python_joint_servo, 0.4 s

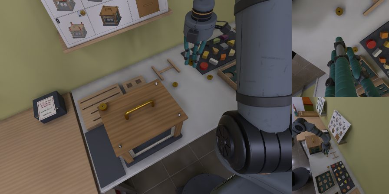R joints -30 56 36 91 -17 62 -134, 563 -93 189, 0 0 -100, 100 4 0, 25. Torso joints 856. Base. Camera 192 273 670, 53 -19 -82, -46 -89 -9
arm.servo_j([-0.531, 0.969, 0.631, 1.581, -0.295, 1.086, -2.342])
arm.gripper.move(0.025)
torso.move(0.856)
base.move(0.000, 0.000, 0.000)

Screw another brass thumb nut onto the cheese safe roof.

arm.servo_j([-0.566, 0.873, 0.451, 1.646, -0.339, 1.236, -2.560])
arm.gripper.move(0.002)
